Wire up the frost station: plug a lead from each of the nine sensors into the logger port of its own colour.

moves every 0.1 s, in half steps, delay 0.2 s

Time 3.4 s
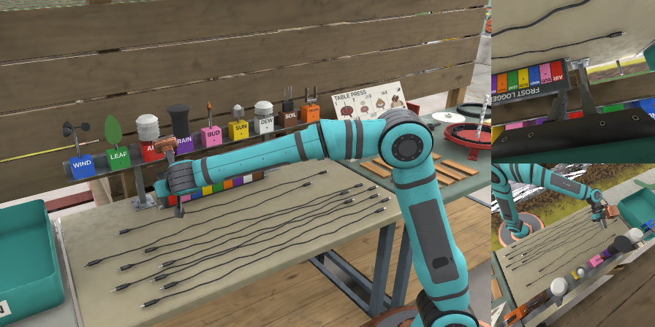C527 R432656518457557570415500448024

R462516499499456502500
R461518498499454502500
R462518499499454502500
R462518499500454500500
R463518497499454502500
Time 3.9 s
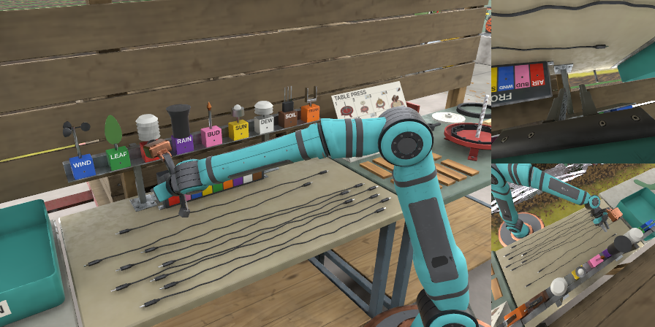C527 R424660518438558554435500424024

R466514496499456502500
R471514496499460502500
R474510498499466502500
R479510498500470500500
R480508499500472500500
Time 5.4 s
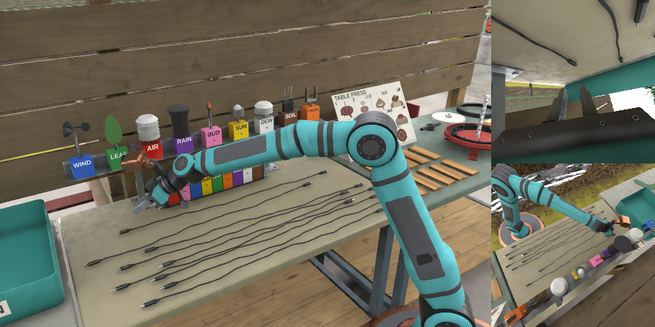C527 R404671516419558490512500401024

R475514496499458502500
R481510497499466502500
R487508498500476500500
R494502499500486500500
hold
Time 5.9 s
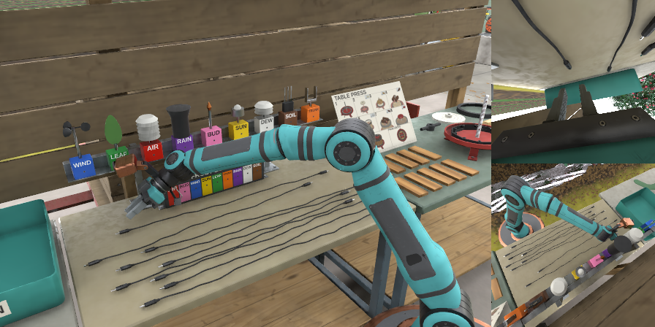C527 R398675516425557466541500409024

R501496498
hold
hold
hold
R496516498
R491534495
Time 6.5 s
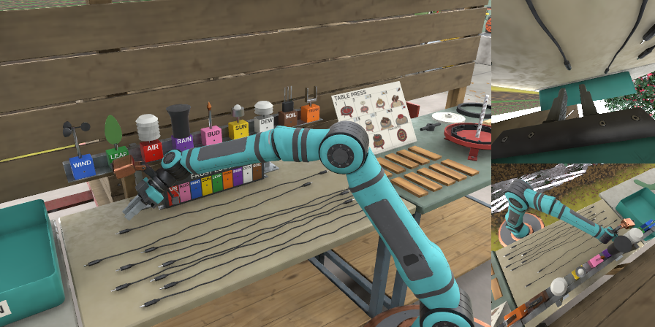C527 R398676515427558463545500411024

R488556494
R488560494
R494552495
R497536496
R501520498
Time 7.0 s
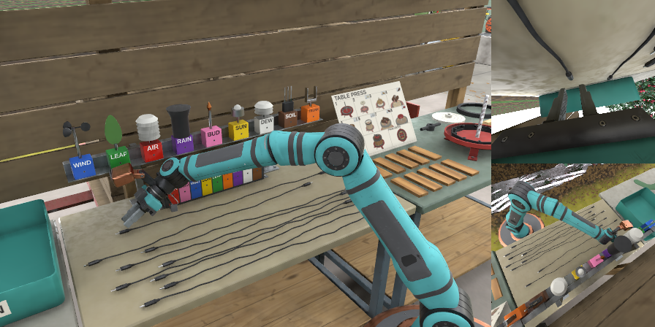C527 R395686514427558463545500411024

hold
R502502501
hold
R503498499500500500476
R503496499
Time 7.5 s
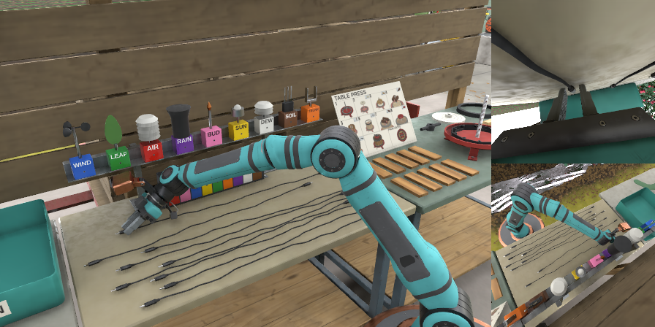C527 R395689514427558463545500411024

hold
hold
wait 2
R509476491500504500500
R518454482500510500500
R537422472501520503500
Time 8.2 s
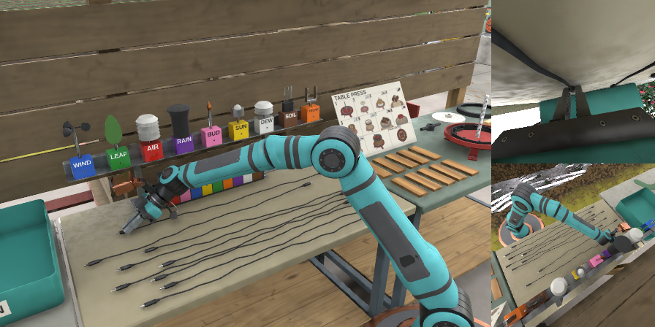C527 R395689514427558463545500411011

R551402470502526501500
R572396478500532500500
R585398492500534500500
R601412513500534500500
R610424527502534501500
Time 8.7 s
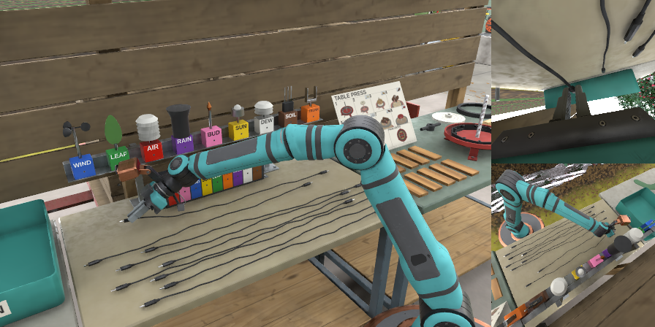C527 R406671509421557478527499404011

R617436539500532500500
R619440543500532500500
R620442546501530498500
R620444546501532498500
R619446548501532498500
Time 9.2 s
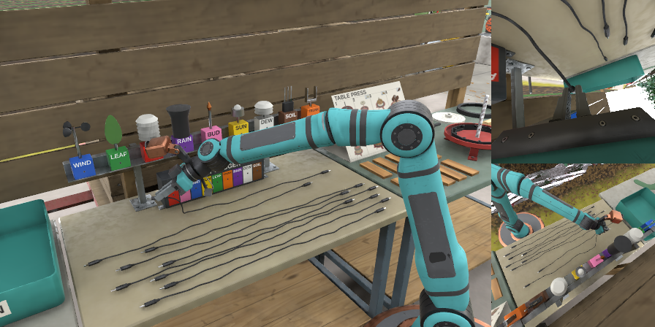C527 R430657517418557497503499400011

R621448548500532500500
R622450551502532501500
R624454552501532498500
R625462555501534498500
R627470558501534498500
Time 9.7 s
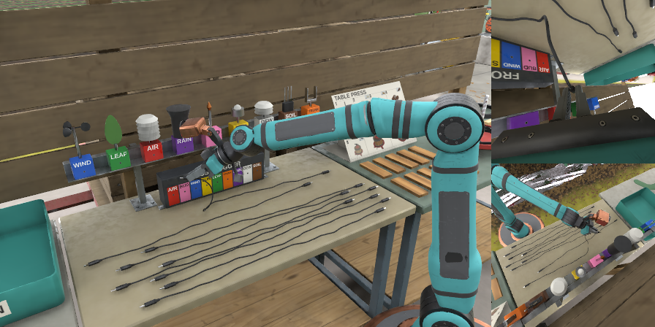C527 R456646528419557516480499402011

R628480561501536498500
R627492563501536498500
R625506568501536498500
R621520571501536498500
R615538574501536498500
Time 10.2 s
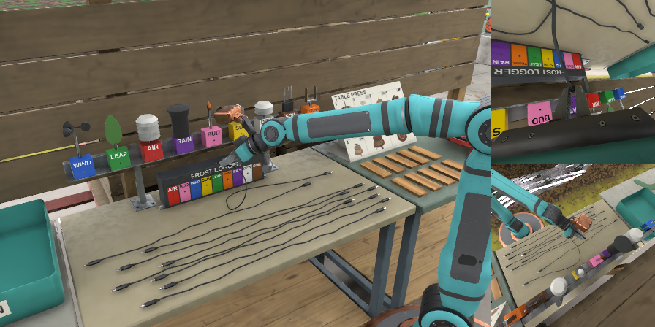C527 R483643541427557536455499411011

R608554575501536498500
R601568574500534500500
R595576573500534500500
R587580576501532498500
R576580579501532498500
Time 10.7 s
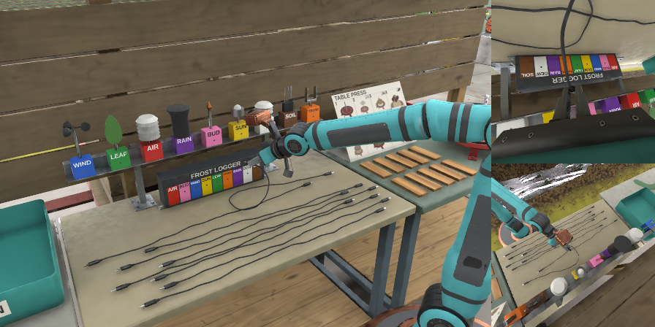C527 R506654557438557554434499425011

R557578583501532498500
R534574587501532498500
R506568589501530498500
R488560590501528498500
R479548577501524498500
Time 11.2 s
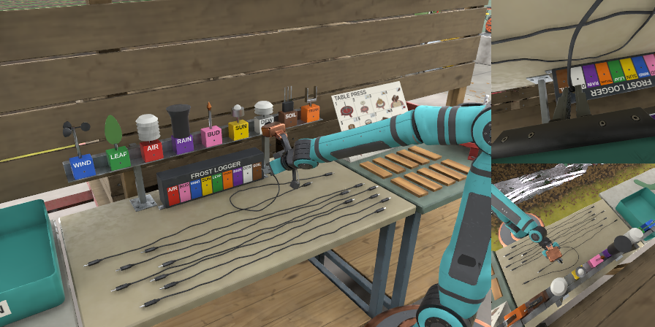C527 R516671575452557566419499442011

R480532557500518500500
R488516532
R494504512502504501500
hold
hold
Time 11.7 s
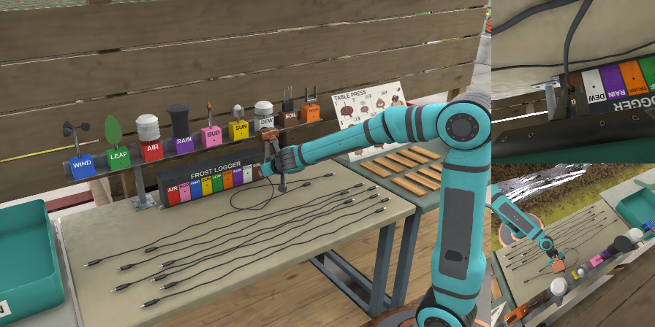C527 R513678586460558572412500452011

hold
hold
hold
R502498501
R500498504
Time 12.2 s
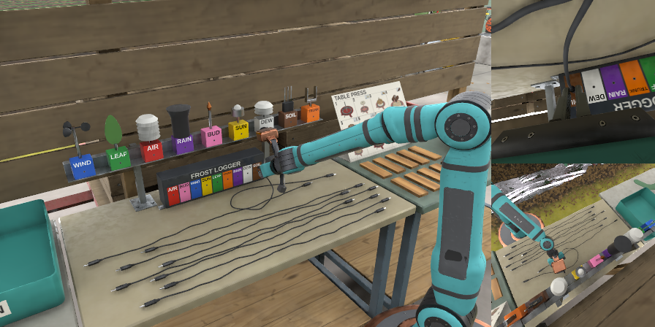C527 R512678586461557572412500452011

R498498508
R496498512
R496498512
R495496511
R495496511
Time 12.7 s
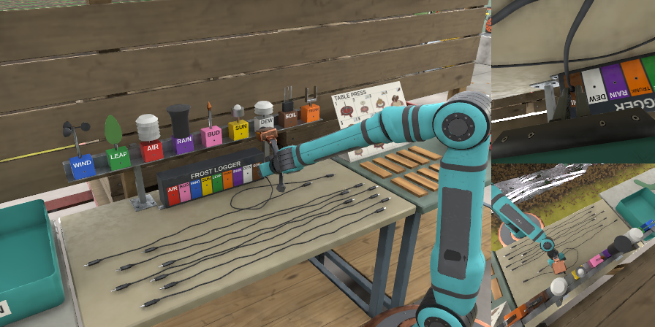C527 R511678588461557572412500452011

R495496513
R495496515
R495496515
R492496516
R490496520
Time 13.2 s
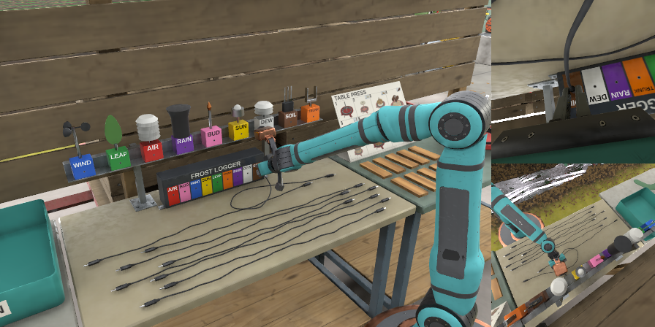C527 R511678590461558572412500452011

R488496523
R490496524
R503498499502500501500
R501496498
hold
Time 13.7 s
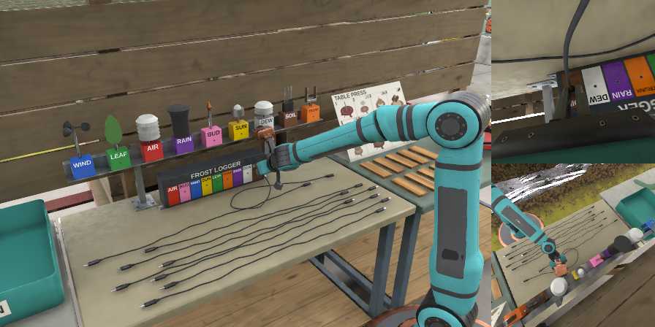C527 R510678591461559571412500452011

hold
hold
hold
R503496499502500501513
hold
R503496499
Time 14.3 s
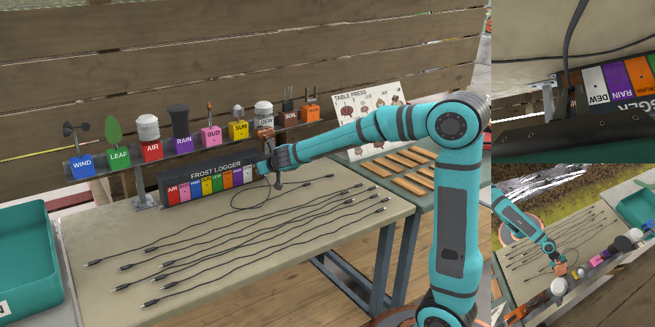C527 R510679591461558572412500452012

hold
R504494497499498502500
R509482482499494502500
R517466462500486500500
R521448437500478500500
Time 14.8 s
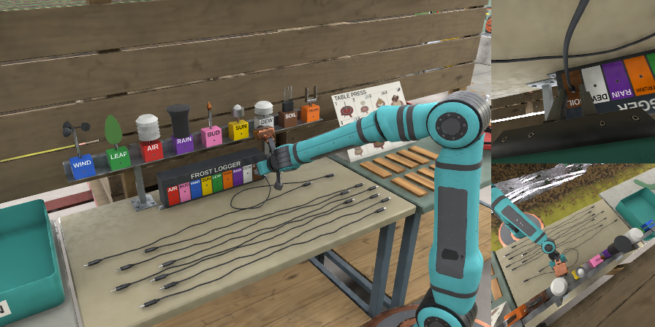C527 R510678590460557571413500451024

R518438421500472500500
R498444411500468500500
R474456410500464500500
R439474408500462500500
R410490409499460502500
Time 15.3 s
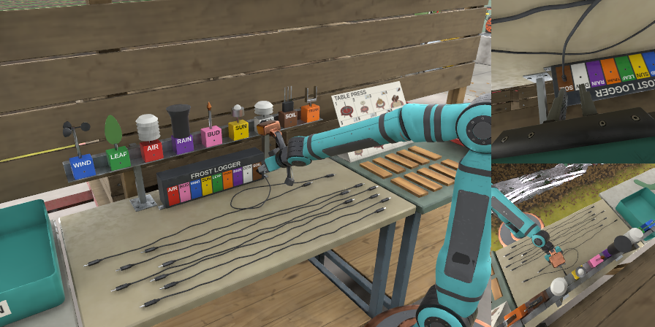C527 R511667574447558562424500435024

R389502410499462502500
R379508411500462500500
R377508410500462500500
R377508410500462500500
R377508410499462502500
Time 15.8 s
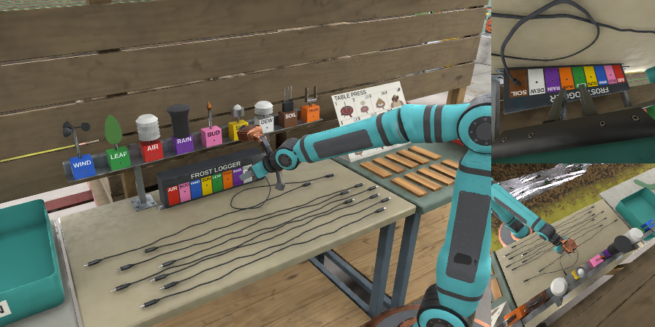C527 R490667556432558545445501417024

R376508408499462502500
R376508408499462502500
R378506409499462502500
R380506410500462500500
R380506410498460499500
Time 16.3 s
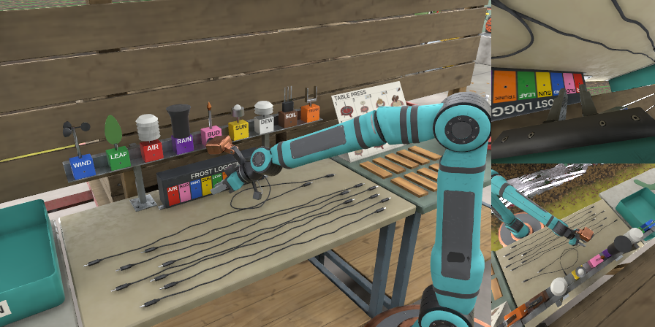C527 R464669537422557525469501405024

R382506410497460501500
R382508410497462501500
R382508410499462502500
R382508410499462502500
R384508411499462502500
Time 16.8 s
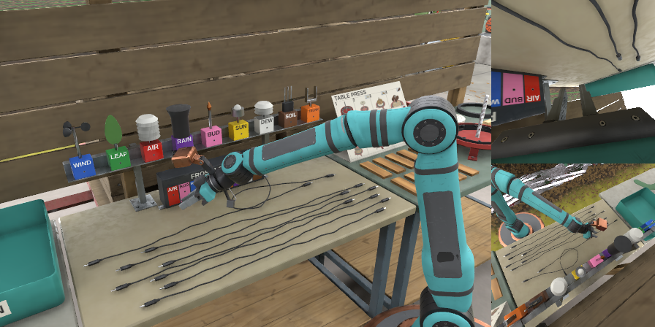C527 R438671518418558503497500400024

R385508412499462502500
R386508410500462500500
R385508412500462500500
R384508410498462499500
R385508412497462501500
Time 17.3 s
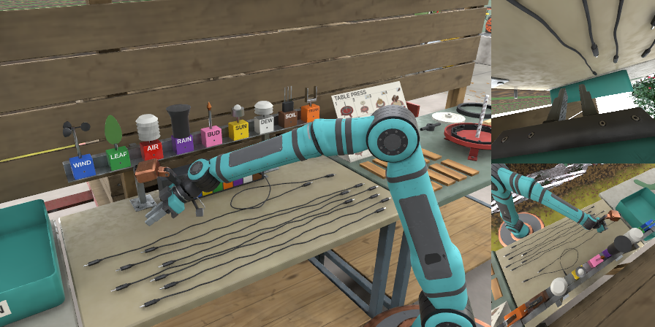C527 R413673499421558481524501403024

R389508414497462501500
R395508419499464502500
R412508430500470500500
R433506446500476500500
R463500467
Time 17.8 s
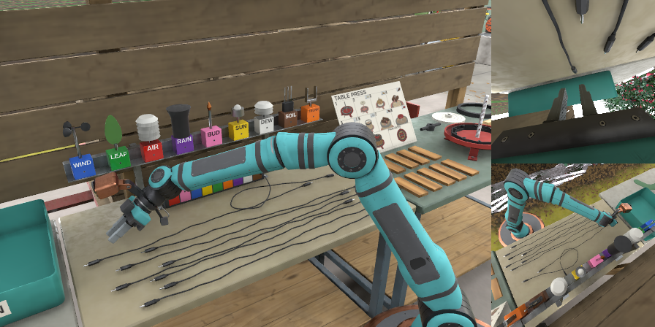C527 R390675481429558460549500413024

R484498483
R498496495499498502500
hold
hold
R496516500
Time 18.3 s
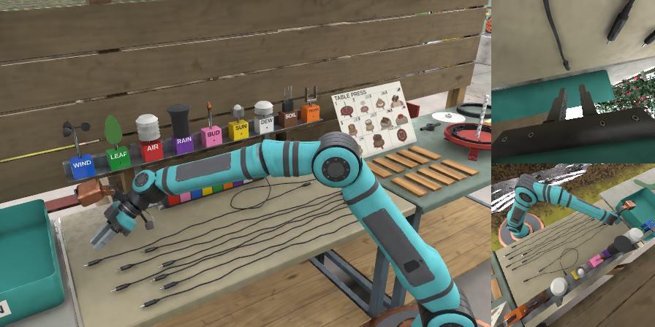C527 R385676477431558456554500416024

R492534498500502500500
R487554495500504500500
R487560495
R493552496500504500500
R498538499
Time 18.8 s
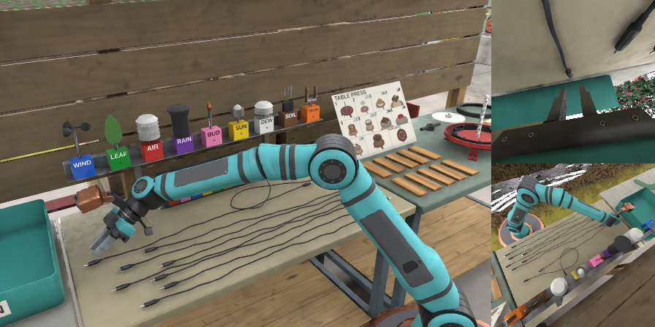C527 R382684477431557457553500415024

R503520499
hold
hold
hold
R503498499500500500477
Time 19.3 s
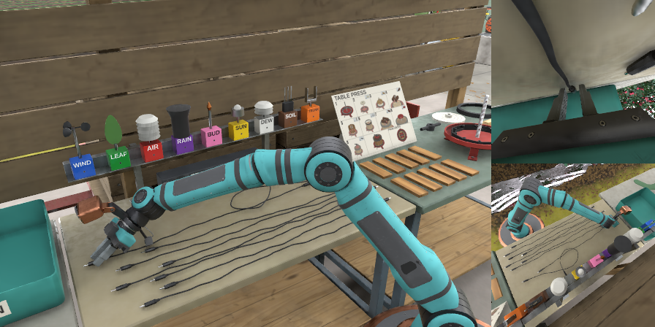C527 R382689477430557457552500415024

hold
hold
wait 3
R504474502500504500500
R508448506500512500500
R520412514500520500500
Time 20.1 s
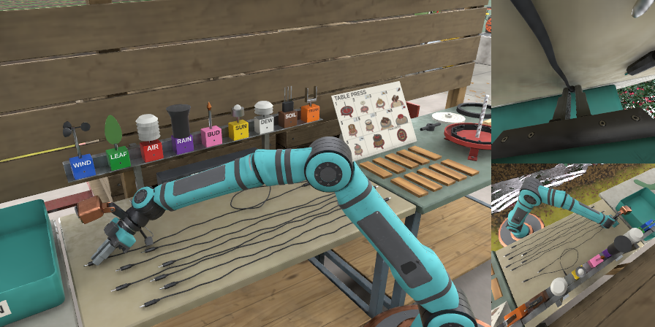C527 R382689477430557457552500415011

R536392523502528501500
R555388537502532501500
R575398547502534501500
R592416558500534500500
R603432562500532500500
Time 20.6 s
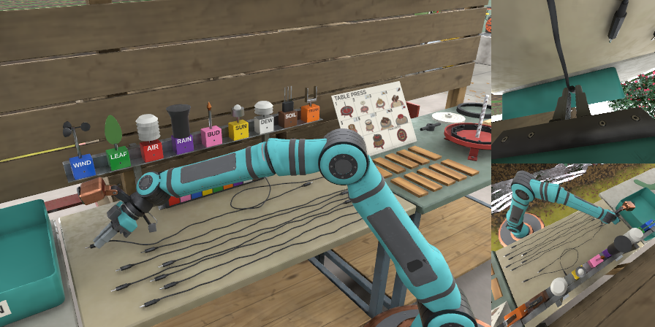C527 R388671481424558470537500407011

R609444564500532500500
R612448566500530500500
R612450566500530500500
R614450567501530498500
R614450567503532499500
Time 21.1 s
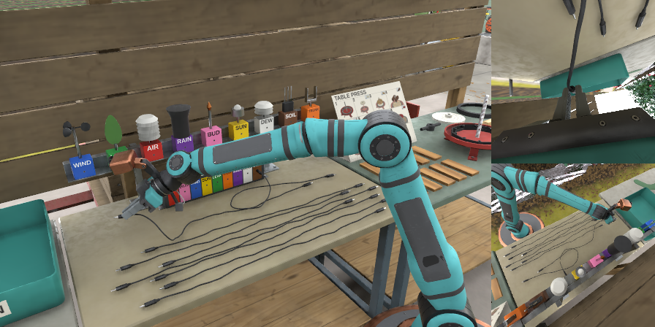C527 R410658495419557489513499401011

R615450565503532499500
R614452567502532501500
R615456570500532500500
R617462571501532498500
R617468573501532498500
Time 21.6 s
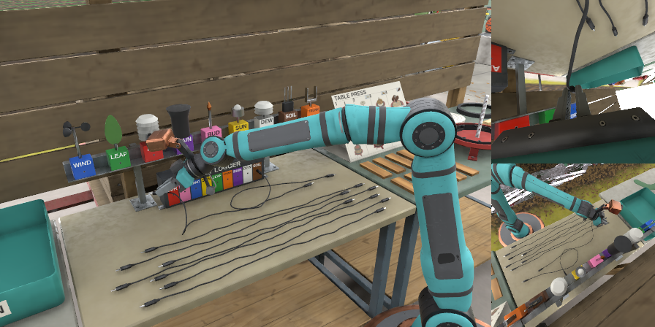C527 R434648510418557508490500400011

R617474573501534498500
R618482576500534500500
R620492577501534498500
R621502580501534498500
R619514579501536498500
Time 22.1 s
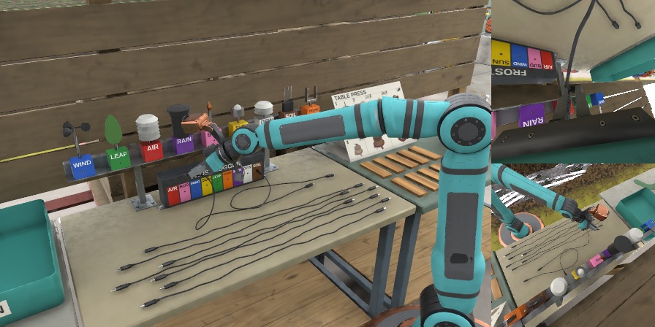C527 R459642526422557527467499406011

R616526580501536498500
R610542579501536498500
R606552579501534498500
R600564576501532498500
R599570575501532498500
